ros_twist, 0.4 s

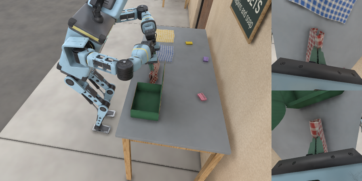R 519 -81 111, 23 0 -97, -97 1 -23, 2. L 523 82 111, 24 -1 -97, 97 0 24, 2. Base. Camera 569 -1158 973, -11 69 -71, 99 16 0

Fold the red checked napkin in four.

right_twist: {linear: {x: -0.076, y: 0.000, z: -0.076}, angular: {x: -0.01, y: -0.34, z: 0.00}}
right_gripper: {position: 0.000}
left_twist: {linear: {x: -0.078, y: -0.001, z: -0.075}, angular: {x: 0.01, y: -0.34, z: 0.00}}
left_gripper: {position: 0.000}
cmd_vel: {linear: {x: 0.000, y: 0.000}, angular: {z: 0.000}}
